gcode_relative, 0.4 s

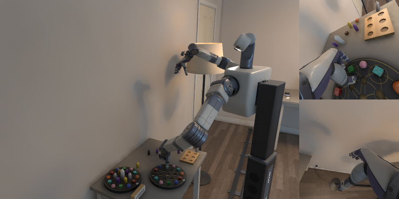R 605 -54 572, 0 0 -100, 100 0 0, 96, tips 15 -12 123, 21 106 124, 4 106 125, -13 107 122, -28 104 102. L 339 381 33, 1 1 -100, -76 65 0, 31, tips 15 -14 124, 15 -79 125, 6 -43 72, -10 -40 62, -22 -40 56. Camera -529 1269 886, 72 -62 -30, -66 -75 -2

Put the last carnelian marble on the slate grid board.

T2 G91 G1 X0.7 Y-1.1 Z4.6 A0.0 B0.0 C0.3 S32.0
T2 M100 (middle) 0.0 -0.5 1.2
T2 M100 (ring) 0.0 0.1 2.6
T2 M100 (little) -0.3 -0.5 0.9
